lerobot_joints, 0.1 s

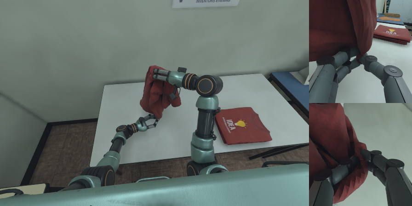R joints 10 -9 129 36 -82 -78, 545 -62 504, 67 66 -34, -32 67 66, 2, tips 0 -10 146, 12 7 147, -12 12 148. L joints 12 -9 46 89 -61 -31, 509 -63 152, 38 -92 -14, -92 -38 1, 0, tips 0 5 147, 12 -7 147, -12 -6 148. Torso joints 888. Base. Head -6 54. Camera 126 -7 879, 58 -6 -81, -10 -100 0
{"right_j1.pos": 9.8, "right_j2.pos": -8.9, "right_j3.pos": 128.8, "right_j4.pos": 35.7, "right_j5.pos": -82.4, "right_j6.pos": -77.6, "right_grip.pos": 1, "right_thumb_x.pos": 0.0, "right_thumb_y.pos": -9.7, "right_thumb_z.pos": 145.5, "right_index_x.pos": 11.5, "right_index_y.pos": 6.9, "right_index_z.pos": 147.4, "right_middle_x.pos": -11.5, "right_middle_y.pos": 11.5, "right_middle_z.pos": 148.1, "left_j1.pos": 12.4, "left_j2.pos": -8.8, "left_j3.pos": 45.9, "left_j4.pos": 88.8, "left_j5.pos": -60.7, "left_j6.pos": -31.2, "left_grip.pos": 0, "left_thumb_x.pos": 0.0, "left_thumb_y.pos": 4.6, "left_thumb_z.pos": 146.5, "left_index_x.pos": 11.5, "left_index_y.pos": -7.1, "left_index_z.pos": 147.4, "left_middle_x.pos": -11.5, "left_middle_y.pos": -5.9, "left_middle_z.pos": 147.6, "t1.pos": 888.0, "forward.pos": 0.0, "left.pos": 0.0, "turn_left.pos": 0.0, "pan.pos": -5.7, "tilt.pos": 54.4}

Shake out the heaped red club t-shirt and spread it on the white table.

{"right_j1.pos": 9.8, "right_j2.pos": -8.8, "right_j3.pos": 128.9, "right_j4.pos": 35.8, "right_j5.pos": -82.4, "right_j6.pos": -77.6, "right_grip.pos": 0, "right_thumb_x.pos": 0.0, "right_thumb_y.pos": 22.4, "right_thumb_z.pos": 125.2, "right_index_x.pos": 11.5, "right_index_y.pos": -19.4, "right_index_z.pos": 132.5, "right_middle_x.pos": -11.5, "right_middle_y.pos": -16.6, "right_middle_z.pos": 133.0, "left_j1.pos": 12.4, "left_j2.pos": -8.8, "left_j3.pos": 45.9, "left_j4.pos": 88.8, "left_j5.pos": -60.7, "left_j6.pos": -31.2, "left_grip.pos": 0, "left_thumb_x.pos": 0.0, "left_thumb_y.pos": -27.8, "left_thumb_z.pos": 123.8, "left_index_x.pos": 11.5, "left_index_y.pos": 19.1, "left_index_z.pos": 132.3, "left_middle_x.pos": -11.5, "left_middle_y.pos": 19.1, "left_middle_z.pos": 132.4, "t1.pos": 888.1, "forward.pos": 0.0, "left.pos": -0.1, "turn_left.pos": 0.0, "pan.pos": -5.7, "tilt.pos": 54.4}
